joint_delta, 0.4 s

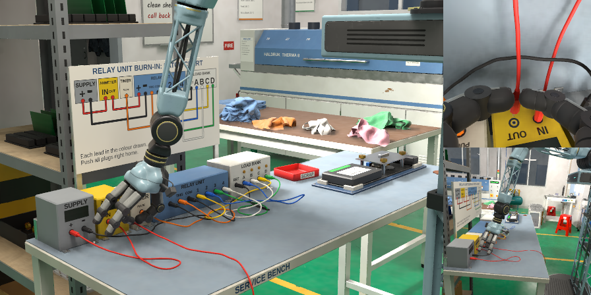R joints -25 78 3 88 -37 -6 -33, 704 374 50, 24 25 -94, -13 97 22, 4, tips 0 -15 158, 30 94 176, 0 12 162, -30 95 176. Torso joints 846. Base. Camera -629 1091 571, 78 -59 -21, -61 -79 -1

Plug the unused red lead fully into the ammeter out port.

R495481496523504495502496t500507496i500500500m500490494r500500500 B500500500
